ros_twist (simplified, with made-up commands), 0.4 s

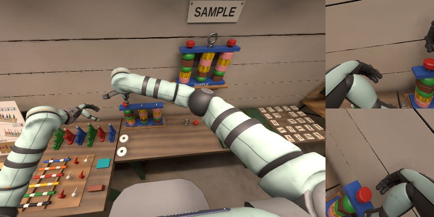R 530 141 235, 0 0 -100, 96 27 0, 43, tips 13 12 105, 17 67 106, 3 67 106. L 466 283 211, 21 -54 -82, -93 -36 0, 60, tips 13 -3 105, 18 -76 106, 4 -76 105. Base. Head -6 46. Camera 89 -4 634, 67 -7 -74, -10 -99 1

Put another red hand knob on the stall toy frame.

right_twist: {linear: {x: -0.070, y: -0.207, z: -0.005}, angular: {x: 0.00, y: 0.00, z: 0.15}}
right_gripper: {position: 0.043}
right_thumb: {thumb_x: 0.000, thumb_y: 0.000, thumb_z: 0.000}
right_index: {index_x: 0.000, index_y: 0.000, index_z: 0.000}
right_middle: {middle_x: 0.000, middle_y: 0.000, middle_z: 0.000}
left_twist: {linear: {x: 0.000, y: -0.001, z: 0.000}, angular: {x: 0.00, y: 0.00, z: 0.00}}
left_gripper: {position: 0.061}
left_thumb: {thumb_x: 0.000, thumb_y: 0.000, thumb_z: 0.000}
left_index: {index_x: 0.000, index_y: 0.000, index_z: 0.000}
left_middle: {middle_x: 0.000, middle_y: 0.000, middle_z: 0.000}
cmd_vel: {linear: {x: 0.000, y: 0.000}, angular: {z: 0.000}}
head: {pan: 0.00, tilt: 0.00}
